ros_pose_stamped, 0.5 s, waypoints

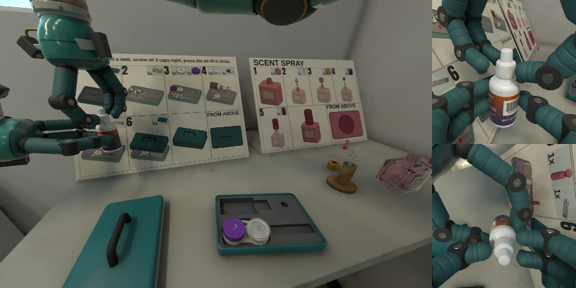R 498 116 140, 1 -1 -100, 97 -25 2, 23, tips 0 -20 130, 12 19 131, -12 19 130. L 495 121 112, 33 -93 -19, -94 -33 1, 25, tips 0 21 145, 12 -21 147, -12 -21 147. Base. Head -14 26. Camera 194 -23 218, 87 -22 -44, -25 -97 0
right_pose: {position: {x: 0.4980, y: 0.1157, z: 0.1399}, orientation: {x: 0.790, y: 0.612, z: 0.002, w: 0.009}}
right_gripper: {position: 0.0226}
right_thumb: {thumb_x: 0.0000, thumb_y: -0.0203, thumb_z: 0.1297}
right_index: {index_x: 0.0115, index_y: 0.0194, index_z: 0.1308}
right_middle: {middle_x: -0.0115, middle_y: 0.0195, middle_z: 0.1305}
left_pose: {position: {x: 0.4949, y: 0.1214, z: 0.1119}, orientation: {x: 0.630, y: -0.443, z: 0.520, w: 0.370}}
left_gripper: {position: 0.0249}
left_thumb: {thumb_x: 0.0000, thumb_y: 0.0212, thumb_z: 0.1451}
left_index: {index_x: 0.0115, index_y: -0.0205, index_z: 0.1467}
left_middle: {middle_x: -0.0115, middle_y: -0.0209, middle_z: 0.1467}
base: {forward: 0.0000, left: 0.0000, turn_left: 0.000}
head: {pan: -0.249, tilt: 0.450}

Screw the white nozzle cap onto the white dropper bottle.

right_pose: {position: {x: 0.4980, y: 0.1161, z: 0.1399}, orientation: {x: 0.790, y: 0.613, z: 0.002, w: 0.009}}
right_gripper: {position: 0.0109}
right_thumb: {thumb_x: 0.0000, thumb_y: -0.0148, thumb_z: 0.1297}
right_index: {index_x: 0.0115, index_y: 0.0119, index_z: 0.1308}
right_middle: {middle_x: -0.0115, middle_y: 0.0120, middle_z: 0.1305}
left_gripper: {position: 0.0099}
left_thumb: {thumb_x: 0.0000, thumb_y: 0.0007, thumb_z: 0.1364}
left_index: {index_x: 0.0115, index_y: -0.0043, index_z: 0.1411}
left_middle: {middle_x: -0.0115, middle_y: -0.0052, middle_z: 0.1412}
head: {pan: -0.249, tilt: 0.448}
